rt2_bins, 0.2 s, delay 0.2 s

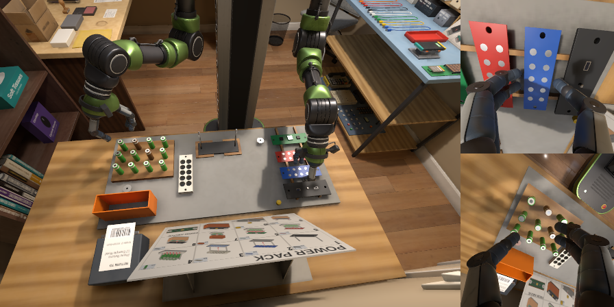R 445 -482 164, 0 0 -100, -60 80 0, 56, tips 0 -37 145, 12 36 147, -12 36 147. L 576 123 38, -2 0 -100, 100 0 -2, 52, tips 0 35 146, 12 -34 146, -12 -34 146. Base. Camera 900 -199 688, -54 9 -84, 12 99 3

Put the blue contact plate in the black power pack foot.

0 128 128 128 128 128 128 141 128 128 128 128 128 128 128 128 128 128 128 127 128 128 128 150 128 127 128 128 129 128 128 129 128 128 128 128
